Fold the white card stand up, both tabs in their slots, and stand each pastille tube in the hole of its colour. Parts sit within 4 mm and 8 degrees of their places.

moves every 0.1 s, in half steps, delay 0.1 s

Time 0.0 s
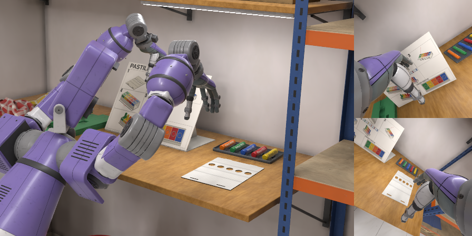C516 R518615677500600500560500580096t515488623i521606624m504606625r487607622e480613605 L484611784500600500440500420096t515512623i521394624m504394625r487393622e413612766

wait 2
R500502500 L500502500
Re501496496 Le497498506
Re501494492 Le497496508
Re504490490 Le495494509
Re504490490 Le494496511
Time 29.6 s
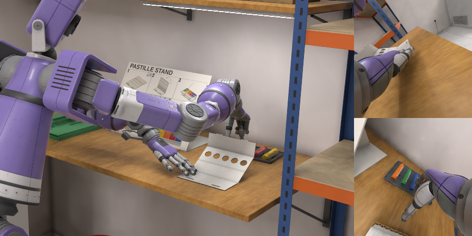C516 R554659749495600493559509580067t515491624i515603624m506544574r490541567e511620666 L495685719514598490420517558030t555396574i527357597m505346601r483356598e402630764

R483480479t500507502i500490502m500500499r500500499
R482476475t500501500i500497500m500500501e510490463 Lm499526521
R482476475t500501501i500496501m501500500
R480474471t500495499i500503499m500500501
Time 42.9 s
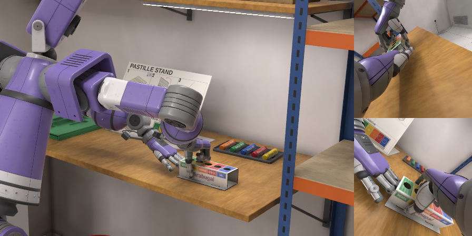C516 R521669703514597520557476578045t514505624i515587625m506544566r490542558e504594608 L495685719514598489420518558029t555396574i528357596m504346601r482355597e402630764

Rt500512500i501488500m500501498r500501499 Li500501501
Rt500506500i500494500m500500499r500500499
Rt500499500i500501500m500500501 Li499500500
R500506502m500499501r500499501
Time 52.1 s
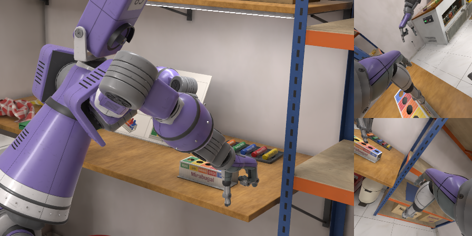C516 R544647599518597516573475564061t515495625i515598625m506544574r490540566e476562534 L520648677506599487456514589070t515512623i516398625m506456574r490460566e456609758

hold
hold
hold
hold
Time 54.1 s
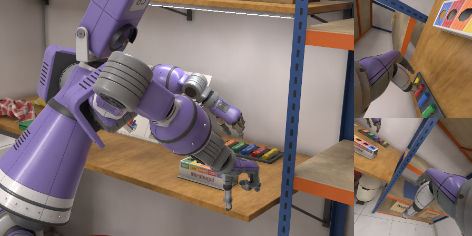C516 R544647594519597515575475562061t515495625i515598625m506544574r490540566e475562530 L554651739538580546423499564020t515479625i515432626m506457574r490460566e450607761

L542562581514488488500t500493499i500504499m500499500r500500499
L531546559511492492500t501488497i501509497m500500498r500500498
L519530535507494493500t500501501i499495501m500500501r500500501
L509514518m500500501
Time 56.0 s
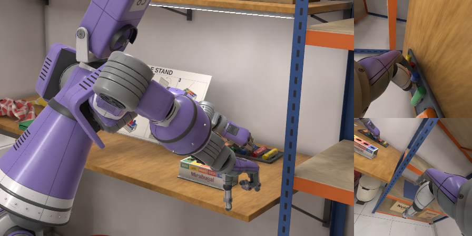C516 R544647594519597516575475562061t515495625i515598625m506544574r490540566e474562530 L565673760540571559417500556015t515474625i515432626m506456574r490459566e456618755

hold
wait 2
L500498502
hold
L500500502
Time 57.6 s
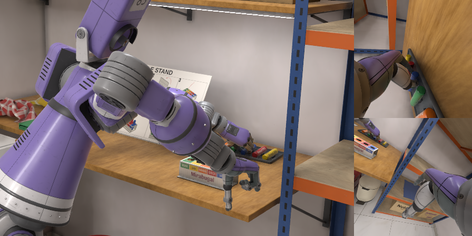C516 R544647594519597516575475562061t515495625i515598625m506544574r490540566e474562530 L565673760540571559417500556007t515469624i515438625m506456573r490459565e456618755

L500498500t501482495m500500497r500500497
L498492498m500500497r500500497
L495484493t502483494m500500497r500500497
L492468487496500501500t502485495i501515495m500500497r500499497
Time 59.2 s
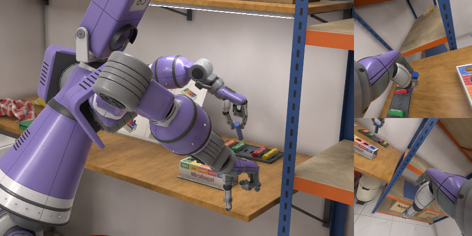C516 R544647594519597516575475562061t515495625i515598625m506544574r490540566e474562530 L553639724514598489403515517007t515468624i515438625m507455562r490457556e453606760

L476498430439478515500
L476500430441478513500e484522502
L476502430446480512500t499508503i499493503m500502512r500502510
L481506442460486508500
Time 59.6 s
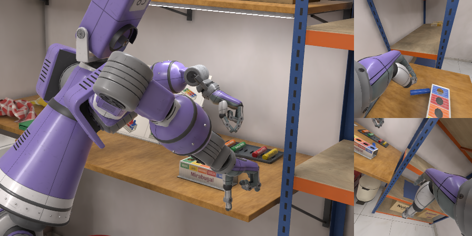C516 R544647594519597516575475562061t515495625i515598625m506544574r490540566e474562530 L548638708509586450400508496000t516458622i517447623m507455562r490457556e451611760

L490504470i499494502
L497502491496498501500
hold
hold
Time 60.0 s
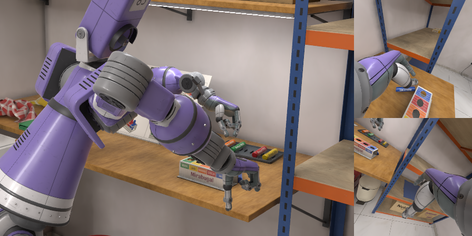C516 R544647594519597516575475562061t515495625i515598625m506544574r490540566e474562530 L545638700510576436401503488003t515466625i516440625m507457574r490459566e449614760

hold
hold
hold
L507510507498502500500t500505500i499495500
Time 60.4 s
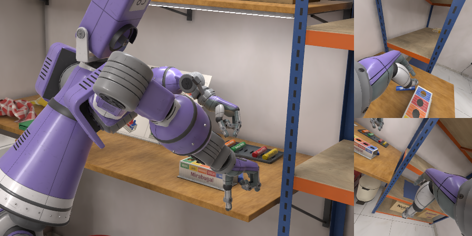C516 R544647594519597515575475562061t515495625i515598625m506544574r490540566e474562530 L545638700510576436401503488003t515466625i516440625m507457574r490459566e449614760

L513524518496506501500t500508500i499492500
L525548532495512503500
L534564544493518503500
L539576551491520503500i500499500
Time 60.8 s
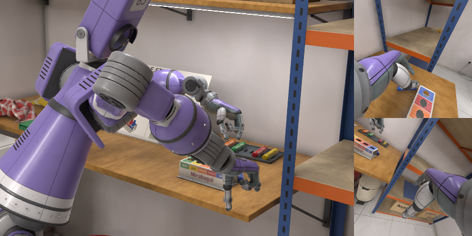C516 R544647594519597516575475562061t515495625i515598625m506544574r490540566e474562530 L548643703506575434400502492013t515473625i515433625m507457574r490459566e450616758

L537576548492518501500
L529574535494514501500
L517568521498510502500
L509552509
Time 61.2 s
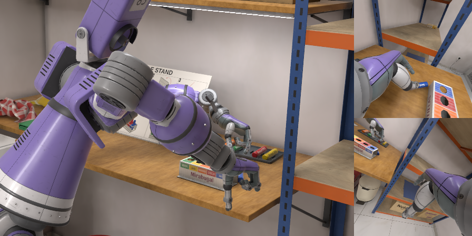C516 R544647594519597515575476562061t515495625i515598625m506544574r490540566e474562530 L555658712496571429400500506015t515474625i515432625m507457574r490459566e458625751

L504534503
L500516500
hold
hold
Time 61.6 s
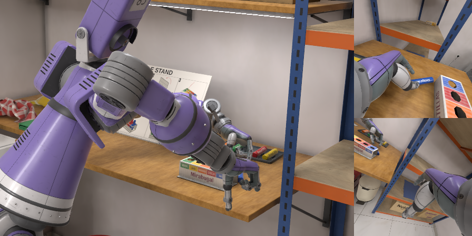C516 R544647594519597515575475562061t515495625i515598625m506544574r490540566e474562530 L556666713494571429400500508015t515474625i515432625m507457574r490459566e461628748

hold
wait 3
L502500500
hold
hold
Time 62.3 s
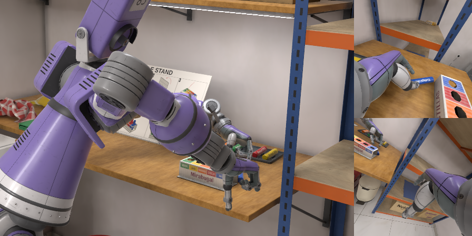C516 R544647594519597516575475562061t515495625i515598625m506544574r490540566e474562530 L556666713495571430400500507015t515474625i515432625m507457574r490459566e461628748

L500500498
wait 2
L500508498
L501516496
L499526492
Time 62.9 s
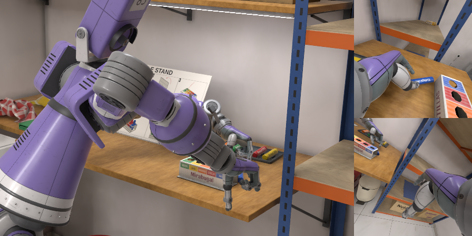C516 R544647594519597516575475562061t515495625i515598625m506544574r490540566e474562530 L556667713494571430400500508015t515474625i515432625m507457574r490459566e461628748

L499530492
L499530494
L501524496
L501514496
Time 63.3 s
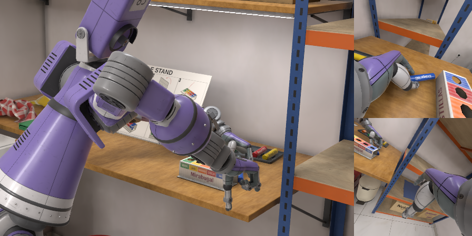C516 R544647594519597516575475562061t515495625i515598625m506544574r490540566e474562530 L556673711494571430400500507015t515474625i515432625m507457574r490459566e461631746

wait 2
Lt500496500i500503500
Lt500494500i500505500
Lt500494500i500505500
Lt500498500i500502500
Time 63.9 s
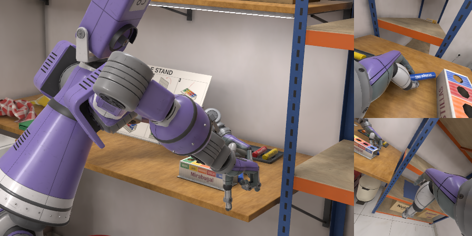C516 R544647594519597515575475562061t515495625i515598625m506544574r490540566e474562530 L556674711494571430400500507010t515471625i515435626m507457574r490459566e461632745

Lt500493498i501507498m500500499r500500499
Lt501487496i502513496m500500497r500500497
Lt502484495i503516495
Li503516495m500500497r500500497
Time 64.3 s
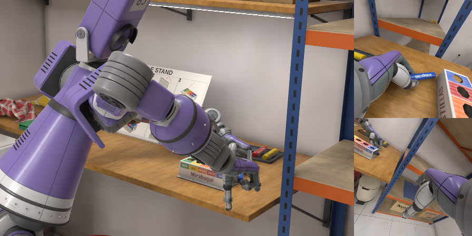C516 R544647594519597515575475562061t515495625i515598625m506544574r490540566e474562530 L556674711495571430400500507006t515468624i515437625m507457573r490459565e461632745

Lt502484494i503517494m500500497r500500497
L500494502m500500497
L499484506t501484495m500500497r500500497
L501468508502502498500e498478514
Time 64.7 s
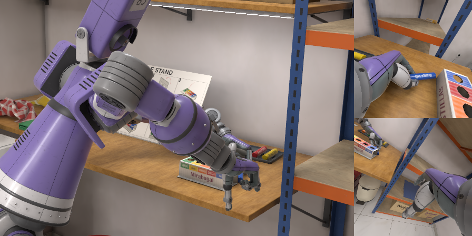C516 R544647594519597516575475562061t515495625i515598625m506544574r490540566e474562530 L556674711494571430400500507006t515468624i516437625m507457569r490459561e461632745

L501456508507502497500m500500497r500499497
L498442502517506493500
L495432495528510488500t502483494m500500497r500499498
L492424485541512484500
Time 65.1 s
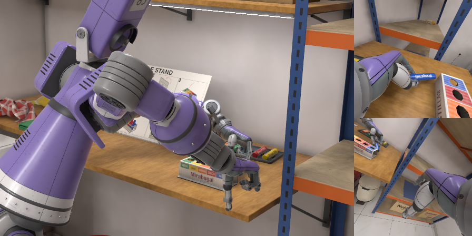C516 R544647594519597515575475562061t515495625i515598625m506544574r490540566e474562530 L556666712495575434400502509006t515468624i516438625m507457566r490458557e460627749

L490426476549514483500
L490428470554516480500t503484495m500499499r500499499
L489432468556518478500
L487444466556518478500
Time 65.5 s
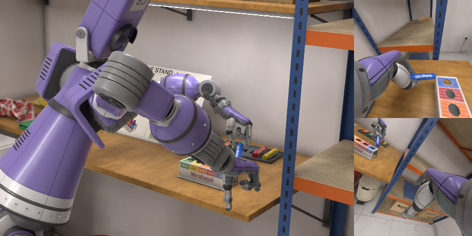C516 R544647594519597516575475562061t515495625i515598625m506544574r490540566e474562530 L554651709500593462403509521006t515468624i516438625m507456564r490458556e460616754

L483456463556516478500e516454502
L484474461556516480500e519462497
L484484459556518480500
L484488459556518480500
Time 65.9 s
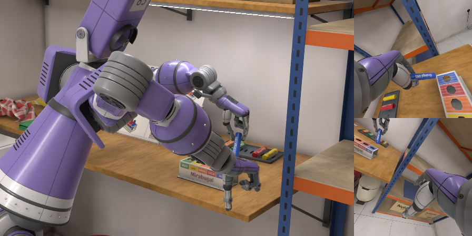C516 R544647594519597516575475562061t515495625i515598625m506544574r490540566e474562530 L552642703513599501408512537006t516468624i516438625m507456563r490457556e462606755

L482490459556516480500
L480490458554516480500
L480494458554516480500
L478500458547514483500
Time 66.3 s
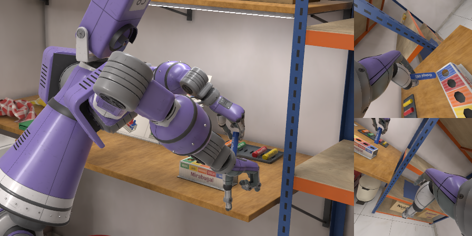C516 R544647594519597515575475562061t515495625i515598625m506544574r490540566e475562530 L549639696529588536415507551006t516468624i516438625m507456563r490457556e469603751

L476504460536510487500
L475508464522506491500
L479510468513504496500
L483510477e514500488
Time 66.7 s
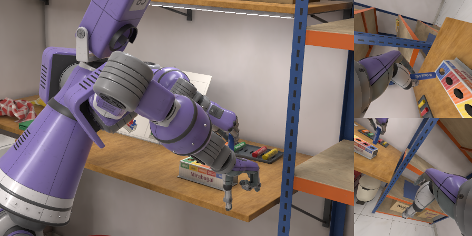C516 R544647594519597515575476562061t515495625i515598625m506544574r490540566e475562530 L544639689541572555419501559006t516468624i516438625m507456563r490457556e476603746

L488508484
L495504493500500500500
L498502498
L500500500
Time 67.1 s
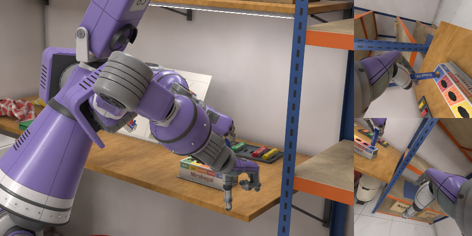C516 R544647594519597515575475562061t515495625i515598625m506544574r490540566e474562530 L542641685542571557420500560006t516468624i516438625m507456563r490457556e478604744

hold
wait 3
L500502502
L500506502500500498500
L500514502498500498500
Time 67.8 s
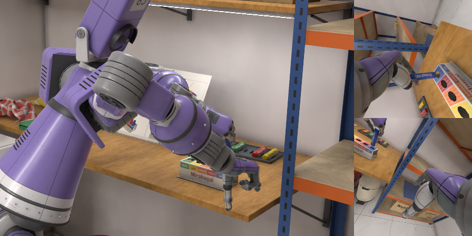C516 R544647594519597516575475562061t515495625i515598625m506544574r490540566e474562530 L542641685542571557420500560006t516468624i516438625m507456563r490457556e478604744

L502518502498500498500
L502520502
L500522502500500498500
L500532500
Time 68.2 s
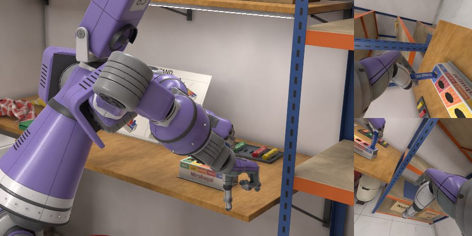C516 R544647594519597516575475562061t515495625i515598625m506544574r490540566e474562530 L542645686543571556420502560006t516468624i516438625m507456563r490457556e477606744

L500540500
L500546500e496522497
L500548500e496522497
L500536500
